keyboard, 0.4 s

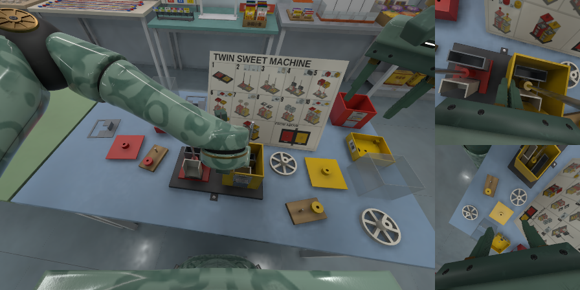R 293 196 244, -1 100 -1, -69 0 72, 60. L 23 403 240, 6 91 41, 99 0 -14, 4. Base. Head 0 54. Camera 498, 0 81 59, 100 0 0

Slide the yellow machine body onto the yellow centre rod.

L> f8 s1 x3
